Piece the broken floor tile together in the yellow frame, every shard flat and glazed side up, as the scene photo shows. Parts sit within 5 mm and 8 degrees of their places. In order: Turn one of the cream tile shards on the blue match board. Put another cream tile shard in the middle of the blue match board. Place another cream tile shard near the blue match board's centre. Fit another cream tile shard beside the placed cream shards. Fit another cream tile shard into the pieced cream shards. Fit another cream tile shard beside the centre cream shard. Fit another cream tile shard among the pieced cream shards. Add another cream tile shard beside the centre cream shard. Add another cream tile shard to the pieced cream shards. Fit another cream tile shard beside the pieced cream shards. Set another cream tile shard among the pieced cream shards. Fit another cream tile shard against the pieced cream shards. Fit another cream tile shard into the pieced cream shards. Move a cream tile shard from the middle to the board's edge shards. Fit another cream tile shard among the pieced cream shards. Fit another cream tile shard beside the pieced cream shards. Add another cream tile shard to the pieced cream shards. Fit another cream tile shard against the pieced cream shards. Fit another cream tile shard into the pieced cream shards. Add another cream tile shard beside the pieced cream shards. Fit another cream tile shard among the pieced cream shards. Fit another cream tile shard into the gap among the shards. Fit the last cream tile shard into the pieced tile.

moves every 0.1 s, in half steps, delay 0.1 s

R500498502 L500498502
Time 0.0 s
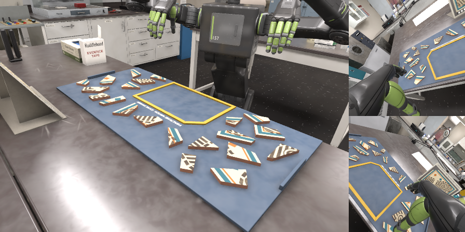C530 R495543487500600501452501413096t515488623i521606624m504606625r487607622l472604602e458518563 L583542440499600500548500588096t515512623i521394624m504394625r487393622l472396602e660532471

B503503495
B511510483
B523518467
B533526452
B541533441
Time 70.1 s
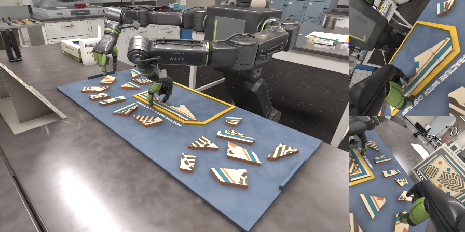C530 R438580482501600500462500407031t515515625i514579625m506544574r490540566l479538559e461539578 L490595439477596515423492436026t515481624i515425625m506457574r490459565l478461559e552543422

L504492500
L506482502i499501500
L506474502
L506468500
L504472500
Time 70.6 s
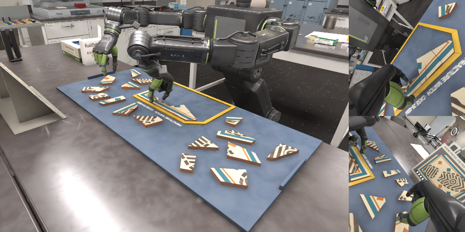C530 R438580482501600500462500407031t515515625i514579625m506544574r490540566l479538559e461539578 L490591439477596515423491436025t515481624i515425625m506457574r490460566l478460559e553542422

hold
hold
hold
R502498498500506500500t500499500 L506488498500498500500t500503500i500498500
R502498496498512500500 L510480496500494500500
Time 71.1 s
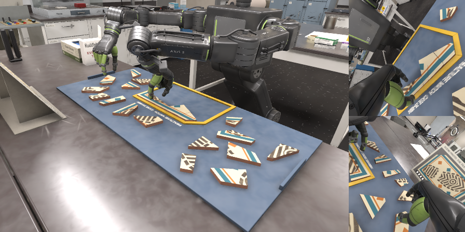C530 R438580482501600500462500408031t515515625i514579625m506544574r490540566l479538559e461539578 L490588439477596515424491436025t515481624i515425625m506457574r490460566l478460559e553541422

R502498490498520498500 L514476494500486500500
R500502486496530496500 L518478490500478500500e524490478
R500502480494542494500 L522482484498470498500e534490472
R500504478494552492500 L528484482498462498500e544498464
R498506474492562492500 L534484478500454498500e558502458
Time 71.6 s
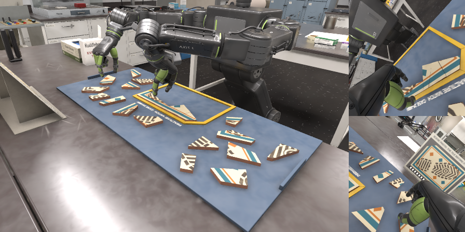C530 R438581478504600496436499423032t515514625i514579625m506544574r490540566l479538559e461540576 L494583436476597509438491422028t515483624i515423625m506456574r490460566l478460559e559538416

R498508470490570492500 L538488474502446498500e570500456
R500508468488574494500 L542490472502438498500e580500457
R500506470486574496500 L546490468500432496500e586498461
R500506470486576498500 L550492464502422496500e598502463
R498504470486576500500 L554492462502416496500e610500469
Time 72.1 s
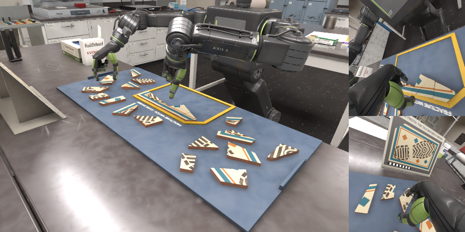C530 R436583469503598482402499480032t515514625i514579625m506544574r490540566l479538559e460541562 L505580427478597495491493401028t515483624i515423625m506456574r490460566l478460559e580538404

R500504468486574502500 L556496458504412496500e612494479
R500502468488574502500 L556500458504412496500e608494487
R500496468488574504500 L556498456506410498500e606494497
R500494468488572508500 L554494456506408500500
R502508474490566508500 L556502458506408498500
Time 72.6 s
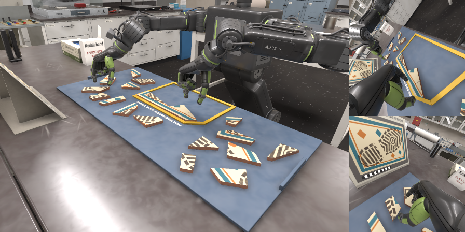C530 R435584460483595474413498549032t515514625i514579625m506544574r490540566l479538559e464542539 L521580415491598485569495428028t515483624i515423625m506456574r490460566l478460559e610536399

R500500476490558508500e543502414 L554494458504410500500
R500508482494548506500e542502428 L554498456506410500500
R500510486496536506500e538504440 L552498456506408502500
R500516492498524504500e528506462 L554500458504408502500
R500510498498514502500e518504476 L554496458504410502500
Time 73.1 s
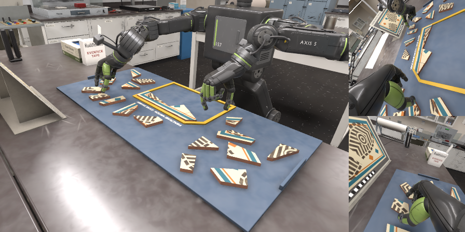C530 R435586454467592480443497582032t515514625i514579625m506544574r490540566l479538559e475545518 L535580403502599488600498497028t515483624i515423625m506456574r490460566l478460559e633535403

R500504502 L556496456504408504500
L556494454502408504500
L556500456502410504500
L556498456500410504500
L556498456500410504500
